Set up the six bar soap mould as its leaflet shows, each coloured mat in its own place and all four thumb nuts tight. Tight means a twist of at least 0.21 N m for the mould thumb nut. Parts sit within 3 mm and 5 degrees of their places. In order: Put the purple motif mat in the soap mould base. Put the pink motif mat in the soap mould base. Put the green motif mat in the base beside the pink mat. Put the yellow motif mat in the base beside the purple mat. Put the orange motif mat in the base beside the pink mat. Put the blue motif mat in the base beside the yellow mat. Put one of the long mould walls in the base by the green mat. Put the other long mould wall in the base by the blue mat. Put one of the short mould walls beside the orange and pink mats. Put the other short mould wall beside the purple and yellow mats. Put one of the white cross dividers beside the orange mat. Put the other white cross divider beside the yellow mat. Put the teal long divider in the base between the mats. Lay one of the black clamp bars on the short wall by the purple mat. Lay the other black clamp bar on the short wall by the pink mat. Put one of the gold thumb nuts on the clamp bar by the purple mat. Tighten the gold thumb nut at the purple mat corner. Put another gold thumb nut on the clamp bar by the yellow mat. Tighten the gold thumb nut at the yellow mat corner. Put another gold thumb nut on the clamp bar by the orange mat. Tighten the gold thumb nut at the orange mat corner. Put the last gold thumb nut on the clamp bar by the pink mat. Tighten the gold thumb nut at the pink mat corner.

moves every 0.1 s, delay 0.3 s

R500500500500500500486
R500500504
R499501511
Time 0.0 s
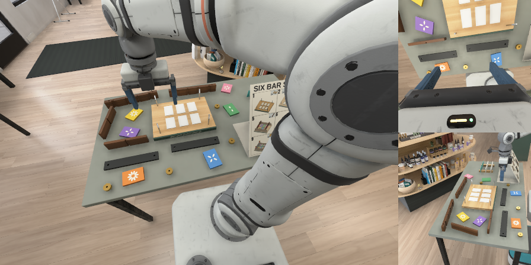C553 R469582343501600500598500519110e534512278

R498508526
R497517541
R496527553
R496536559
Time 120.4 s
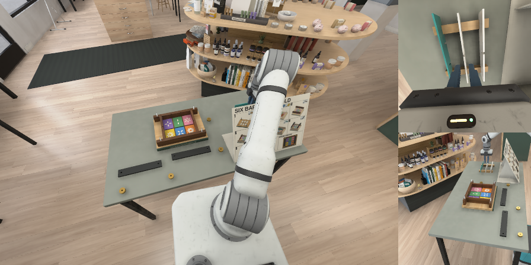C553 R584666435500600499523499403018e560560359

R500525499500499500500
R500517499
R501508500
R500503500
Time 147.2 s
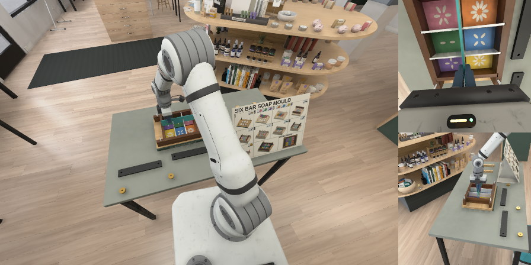C553 R461662394500600499527499404003e497541336

R500504500
R500505500
R500506500
R500505500
R500505500
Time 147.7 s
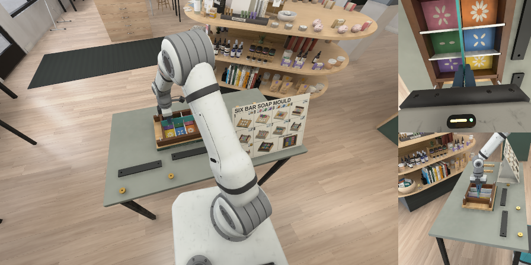C553 R461663394500600499527499404003e497541337

R500505500
R500506499
R500506500
R500506500
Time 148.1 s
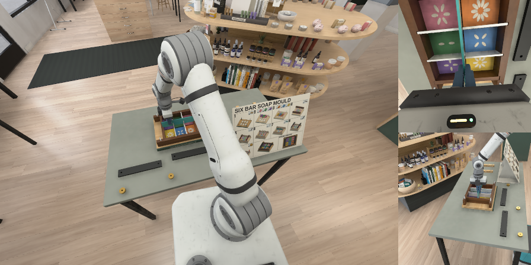C553 R461666394500600499527499404003e496542338

R500506500
R500506500
R500505500
R500505500
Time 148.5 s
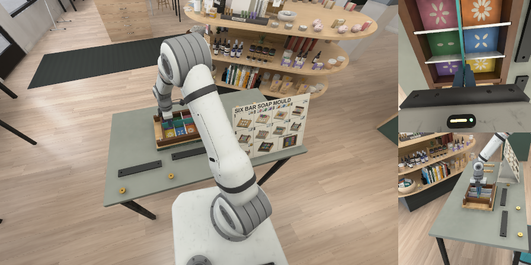C553 R461669394500600499527499404003e496544339

R501506499
R500506499
R500506500
R500506500
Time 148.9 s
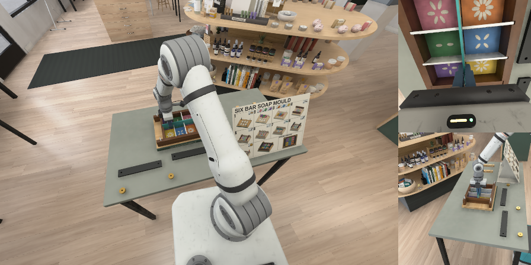C553 R461671394500600499527499404003e495545340

R500506500
R500505500
R500503500
hold
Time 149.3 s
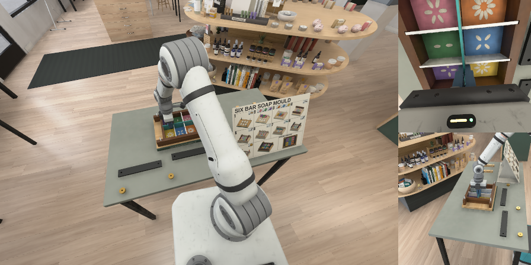C553 R461674394500600499527499404003e494546341

hold
R500501500500500500514
R500501500500500500506
hold
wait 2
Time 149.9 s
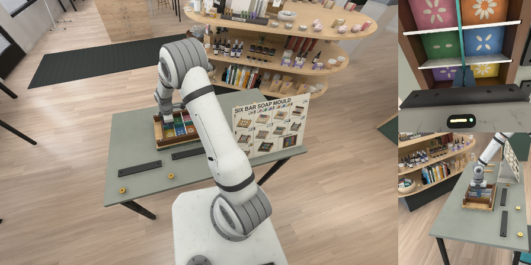C553 R461675394500600499527499404003e494547341

hold
hold
hold
R500493500
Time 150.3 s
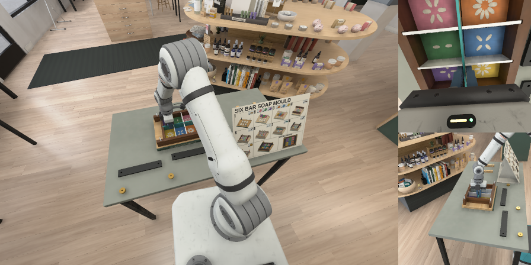C553 R461675394500600499527499404008e494547341

R500485500
R500473499
R499465497500500500540
R493466489500500500540
R486473480500500500540
